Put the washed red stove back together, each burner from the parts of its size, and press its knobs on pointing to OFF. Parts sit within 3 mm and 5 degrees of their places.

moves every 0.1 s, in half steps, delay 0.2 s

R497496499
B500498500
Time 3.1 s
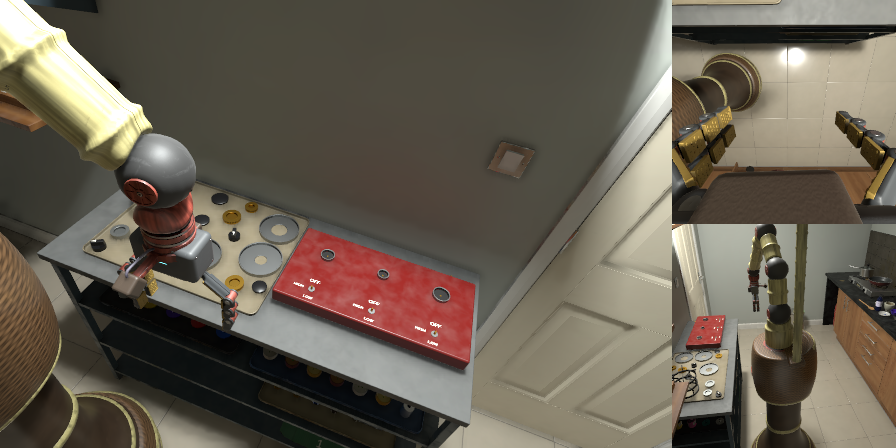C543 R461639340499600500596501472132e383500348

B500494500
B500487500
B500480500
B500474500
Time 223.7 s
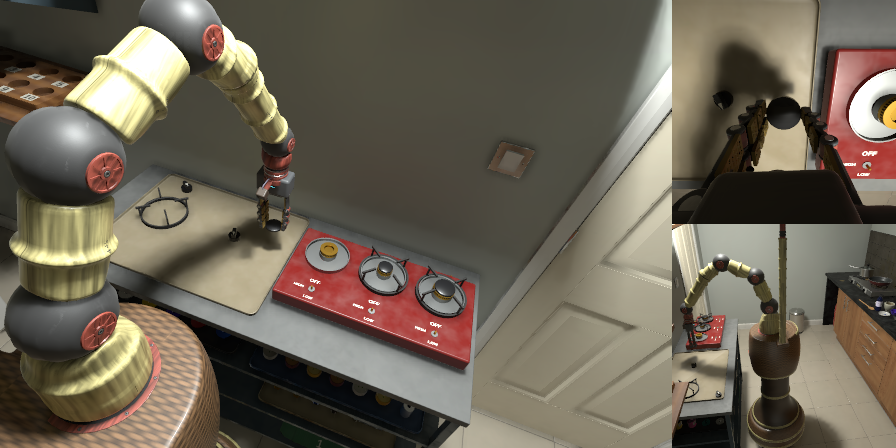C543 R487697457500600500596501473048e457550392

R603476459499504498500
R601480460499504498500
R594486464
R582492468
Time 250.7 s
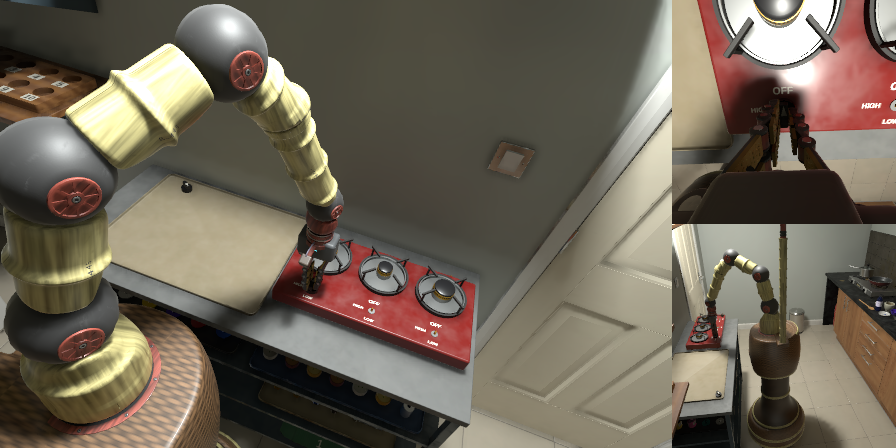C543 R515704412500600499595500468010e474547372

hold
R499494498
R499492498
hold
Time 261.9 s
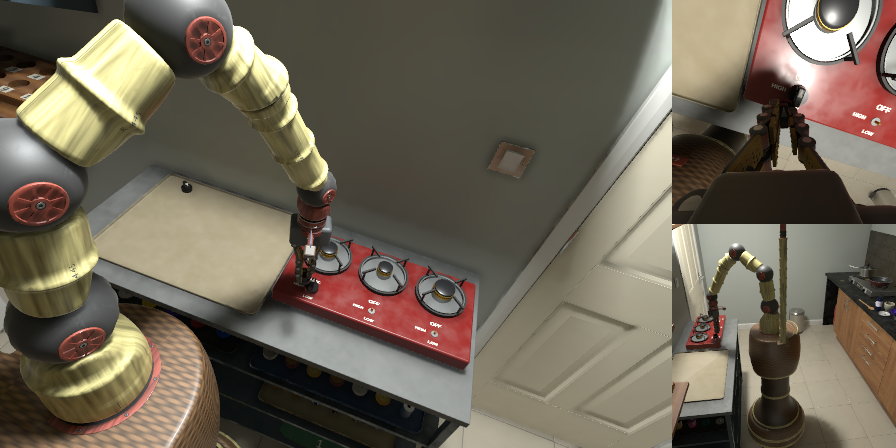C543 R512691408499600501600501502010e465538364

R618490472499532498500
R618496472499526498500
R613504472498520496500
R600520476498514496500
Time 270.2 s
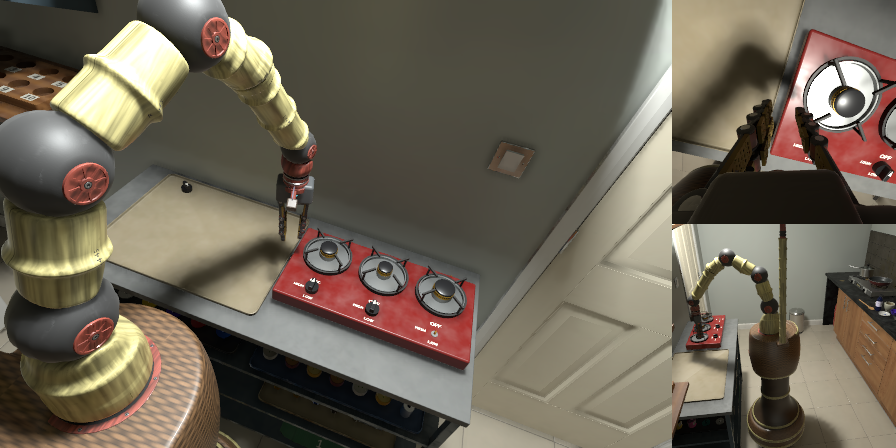C543 R496691445500600499600500503032e459544383

R406506572503478501500
R406506572501478502500
R406508572501478502500
R408506571501478502500
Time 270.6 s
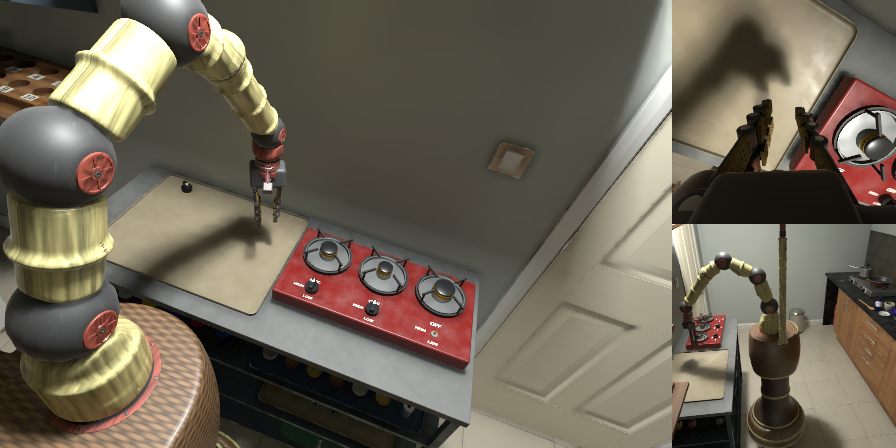C543 R477692460501600500598499519032e451547391

R408504571503478501500
R408506571503478501500
R408506571501478502500
R410506570501478502500
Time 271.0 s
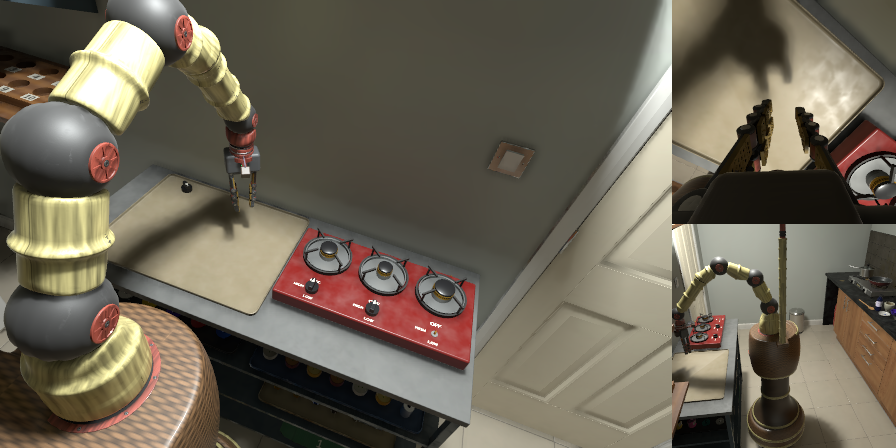C543 R458694475501600499594500534032e442552400

R410506570501478502500
R410506570503478501500
R409504573503480501500
R410506570501482502500
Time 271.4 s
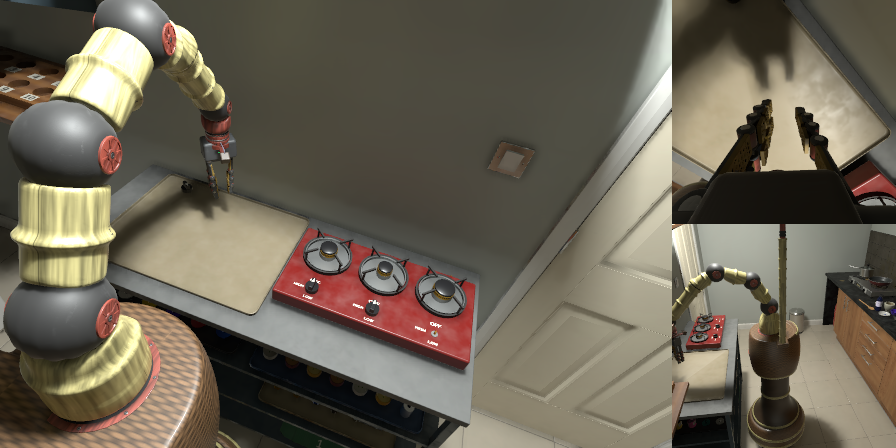C543 R439696489501600499588500548032e432559409

R410510570501484502500
R411514567503488501500
R413518564503490501500
R422524559
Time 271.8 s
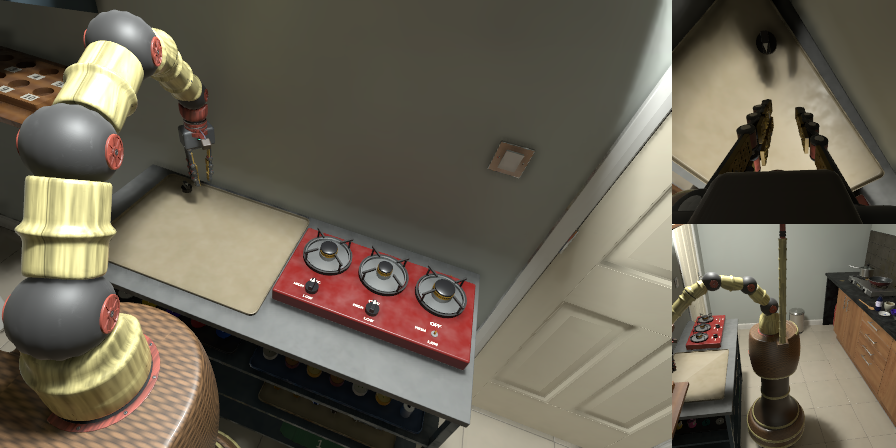C543 R420698505501600499580500559032e423569418

R438532547
R464534527
R487526509
R500510500
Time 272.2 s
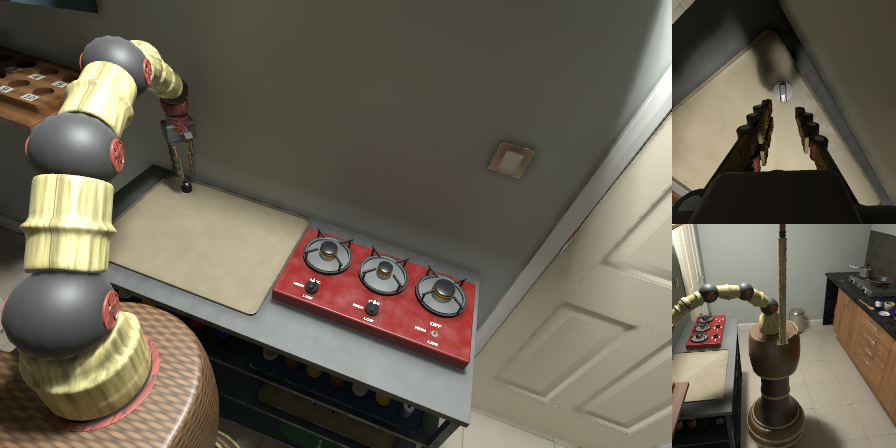C543 R403704517501600499578500563032e414582426

hold
R503496496501498502500
hold
hold
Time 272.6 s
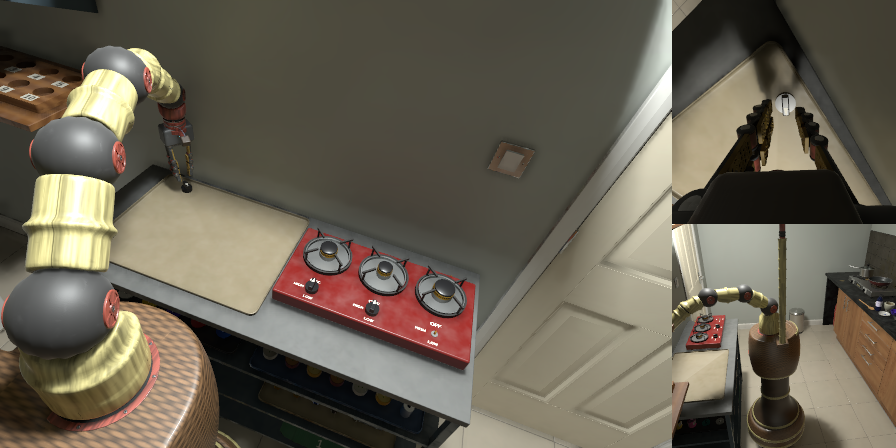C543 R401708519501600500578500563032e413586427

R504510500
R506524499500498500500
R507540496500496500500
R504544498
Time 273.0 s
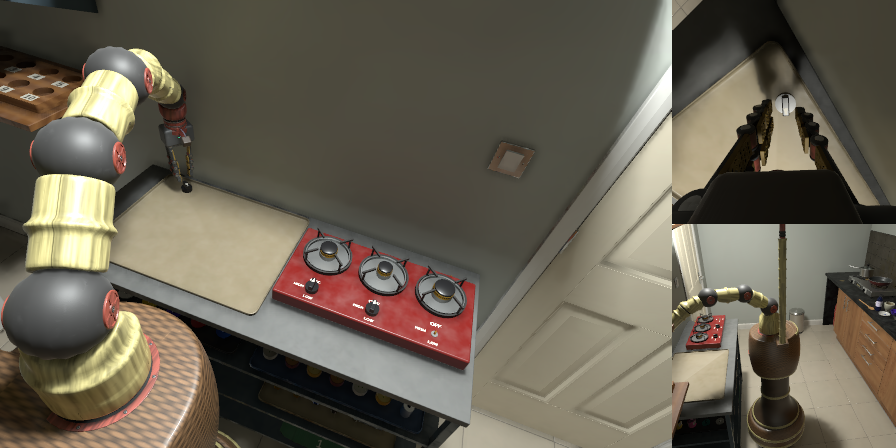C543 R401709519500600500577500564032e413587427

R503536496
R500522496503500501468
R501508497
hold
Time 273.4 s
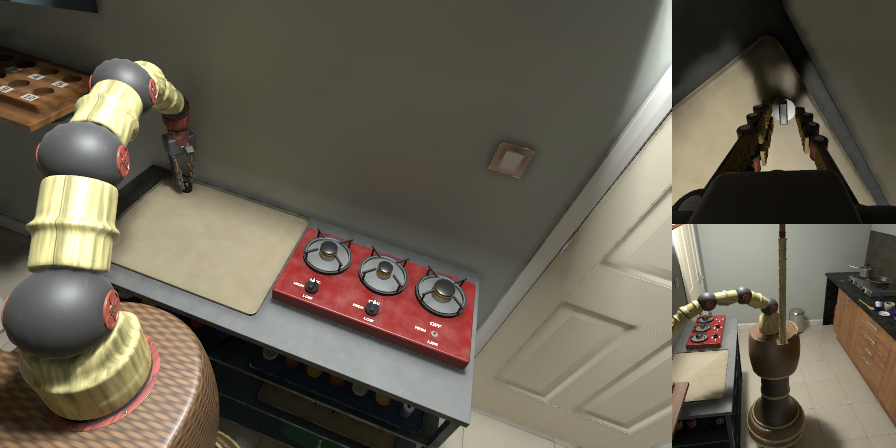C543 R402718519500600499576500565032e413593429

R503498496
hold
hold
hold
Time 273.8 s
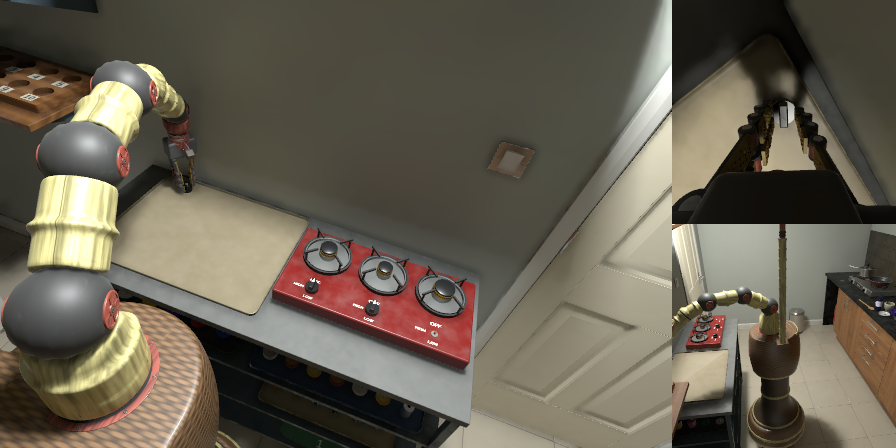C543 R402719519500600501576500565027e413593429

hold
hold
hold
hold
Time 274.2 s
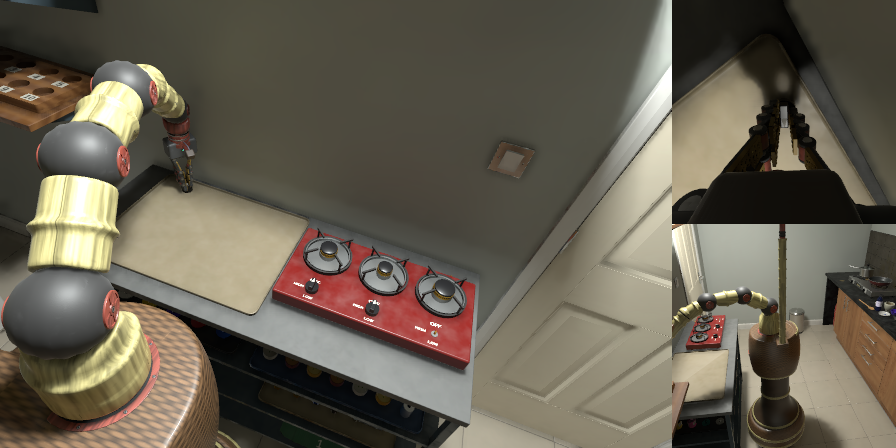C543 R402720519500600500576500565011e413593429

R502494495
hold
hold
R503496496
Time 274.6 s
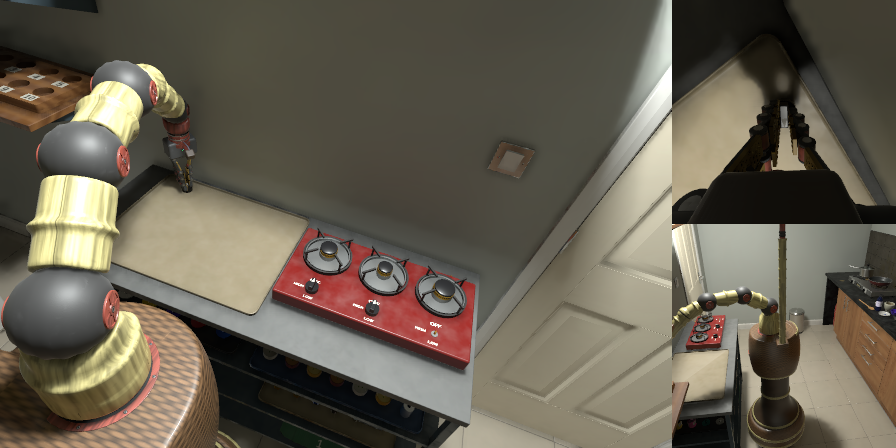C543 R402720519500600500576500565010e413593429

hold
R503492496
R503476496
R508458494
R531444478500502500500
